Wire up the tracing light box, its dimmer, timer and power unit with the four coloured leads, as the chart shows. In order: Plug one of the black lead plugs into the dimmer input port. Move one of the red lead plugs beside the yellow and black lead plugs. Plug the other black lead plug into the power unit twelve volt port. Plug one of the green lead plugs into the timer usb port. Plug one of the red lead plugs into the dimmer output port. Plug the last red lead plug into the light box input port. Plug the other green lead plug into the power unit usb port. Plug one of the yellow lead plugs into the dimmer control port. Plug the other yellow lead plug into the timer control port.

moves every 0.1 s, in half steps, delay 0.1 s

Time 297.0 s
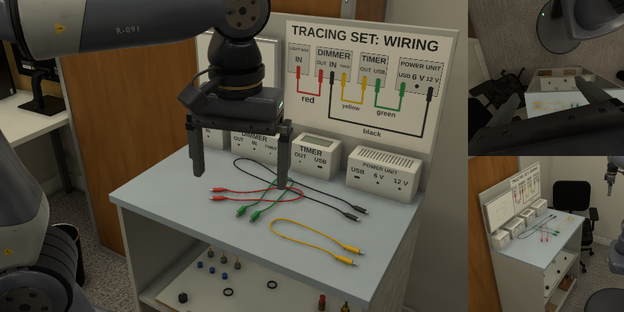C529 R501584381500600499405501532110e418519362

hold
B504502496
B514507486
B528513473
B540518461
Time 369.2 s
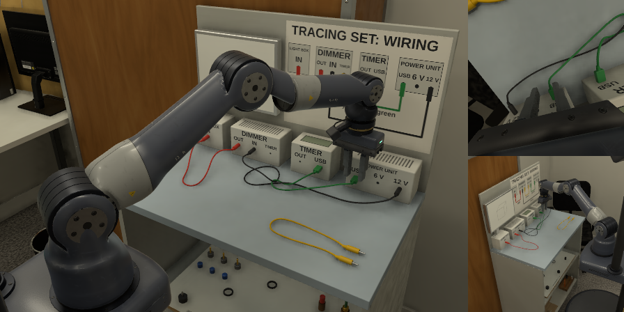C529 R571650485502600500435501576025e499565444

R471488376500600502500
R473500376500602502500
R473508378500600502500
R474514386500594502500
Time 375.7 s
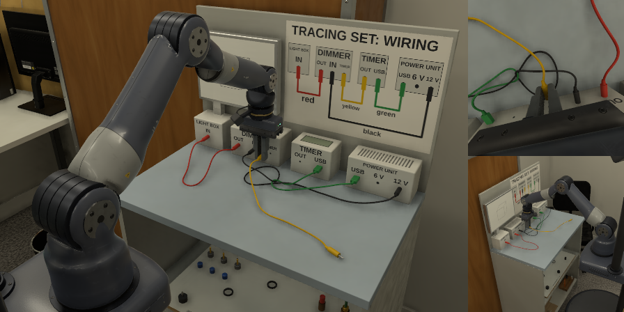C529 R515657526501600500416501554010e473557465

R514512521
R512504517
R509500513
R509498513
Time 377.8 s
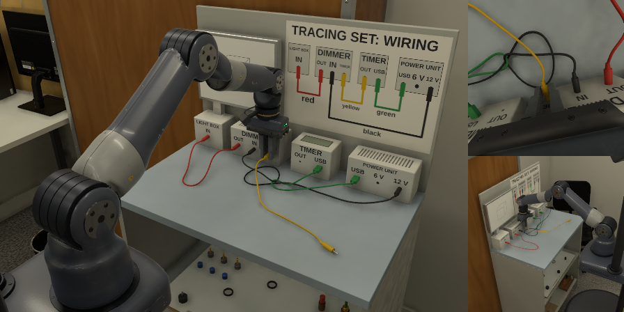C529 R520659533501600500416500554024e476564469

hold
R499486494500502500500
R497462486
R504450461500516498500
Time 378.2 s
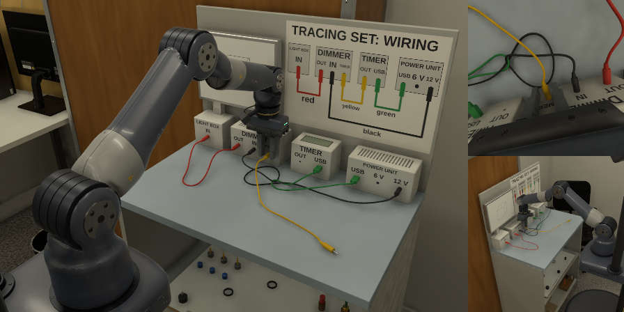C529 R519656531501600500416500555025e475561467

R518456426500540498500
R529468400500556500500
R534478390500564502500
R538486385500570502500
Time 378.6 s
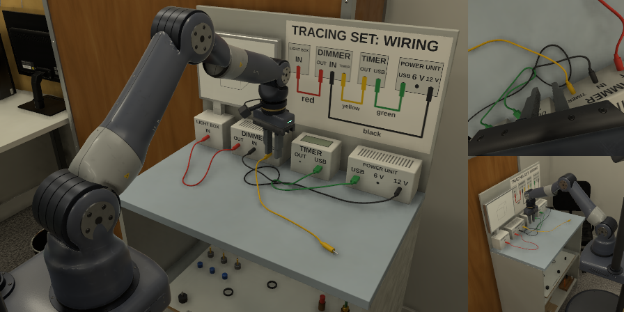C529 R525649512501600500443500582025e475549455

R538490383498572500500
R538492385498570500500
R538496385500568500500
R538500385500570500500
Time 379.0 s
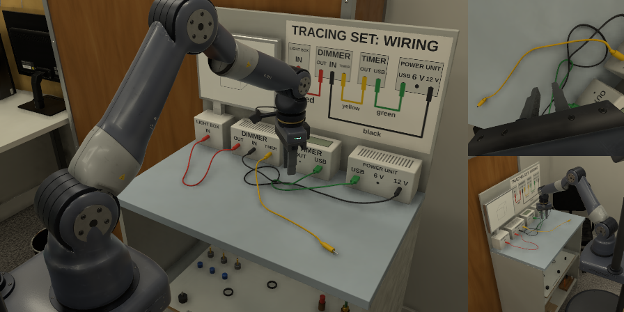C529 R533647487501600500493500600025e478542442

R538506385498570500500
R536510387498568500500
R538514385500570500500
R537516391500566500500
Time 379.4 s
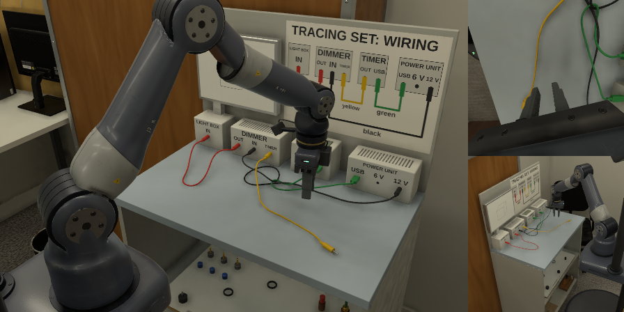C529 R542650462500600500545500589025e482539431

R533516398498562500500
R527512417498550500500
R520508440500536500500
R510504467500520500500
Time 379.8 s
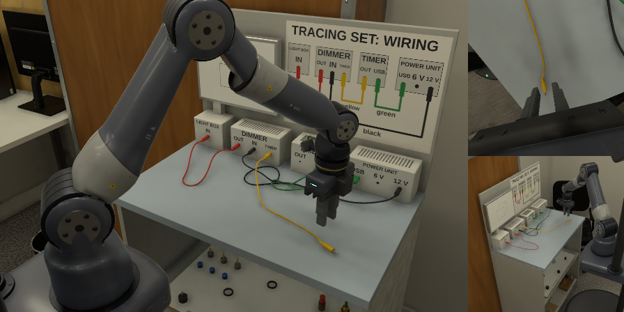C529 R548652444500600500575500566025e486540423

R503502488
R500500498498502498500
hold
hold
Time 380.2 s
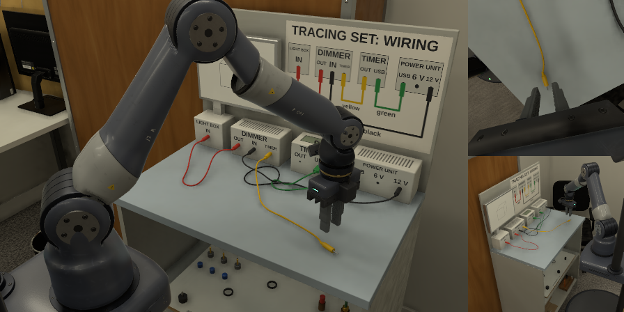C529 R548653442500600499577500563025e486540422

hold
hold
hold
R498498500
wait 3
R498526498502504500500
R496552496502506500500
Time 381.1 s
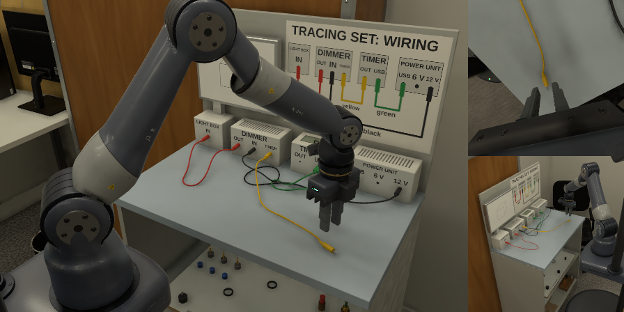C529 R548655442500600500578500563025e487540422

R496560496500506500500
R496552496500504500500
R498538498
R500522498
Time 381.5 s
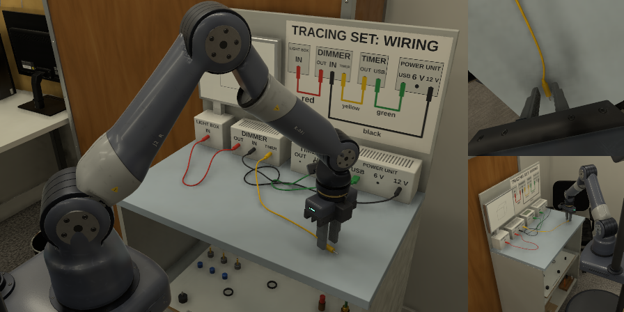C529 R547666442500600500580500560025e492545424

R500512500
hold
hold
R498502500500502500475
hold
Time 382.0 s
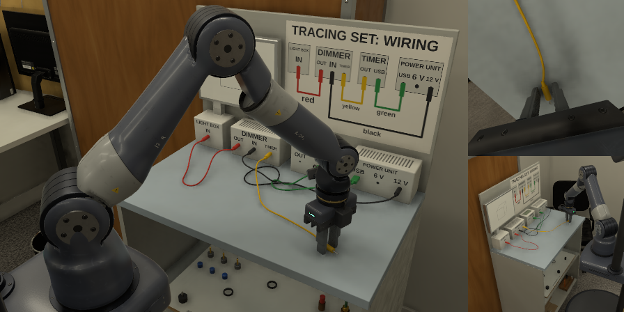C529 R548668442500600500580500560025e493546424

hold
hold
hold
hold
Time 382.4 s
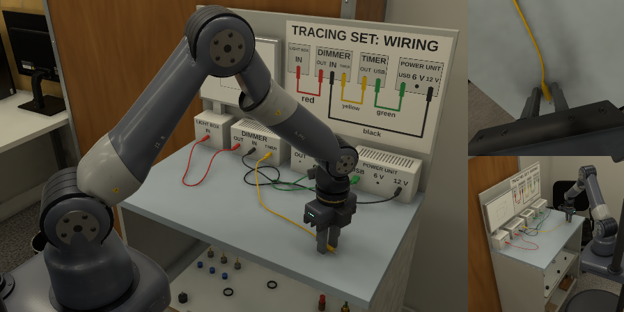C529 R548668442500600500580500559015e493546424

hold
hold
hold
hold
R498478500
